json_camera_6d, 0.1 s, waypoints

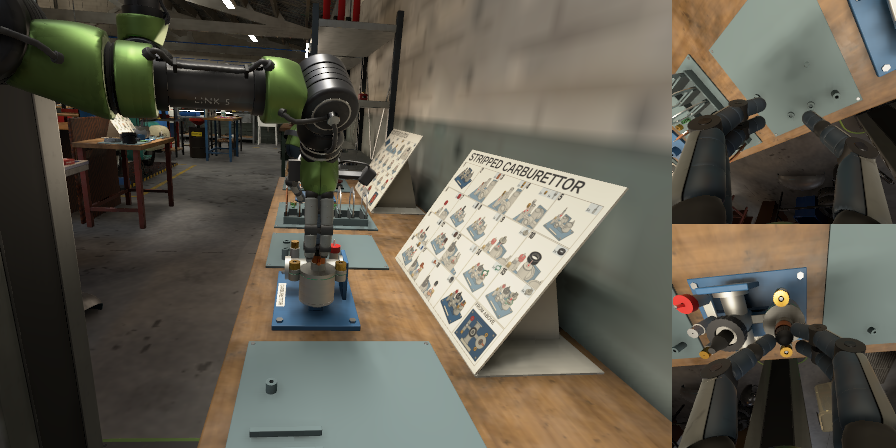R -31 33 620, -5 96 28, 9 28 -95, 18, tips 0 -18 145, 12 16 146, -12 20 147. L -61 -75 894, 8 88 46, -58 42 -70, 40, tips 0 29 146, 12 -28 146, -12 -28 146. Base. Camera 331, 6 -96 -28
{"right": {"position": [-0.031, 0.033, 0.620], "rotation": [0.995, 0.020, 0.101, 0.091, 0.284, -0.954], "gripper": 0.018, "thumb": [0.000, -0.018, 0.145], "index": [0.012, 0.016, 0.146], "middle": [-0.012, 0.020, 0.147]}, "left": {"position": [-0.061, -0.075, 0.894], "rotation": [0.813, 0.210, -0.542, -0.576, 0.420, -0.701], "gripper": 0.040, "thumb": [0.000, 0.029, 0.146], "index": [0.012, -0.028, 0.146], "middle": [-0.012, -0.028, 0.146]}, "base": [0.000, 0.000, 0.000]}

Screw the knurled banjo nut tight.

{"right": {"position": [-0.030, 0.033, 0.618], "rotation": [0.723, -0.157, 0.672, 0.688, 0.244, -0.683], "gripper": 0.015, "thumb": [0.000, -0.017, 0.144], "index": [0.012, 0.009, 0.145], "middle": [-0.012, 0.020, 0.147]}, "left": {"position": [-0.060, -0.074, 0.894], "rotation": [0.806, 0.213, -0.552, -0.587, 0.410, -0.699], "gripper": 0.040, "thumb": [0.000, 0.030, 0.146], "index": [0.012, -0.027, 0.146], "middle": [-0.012, -0.028, 0.146]}, "base": [0.000, 0.000, -0.001]}
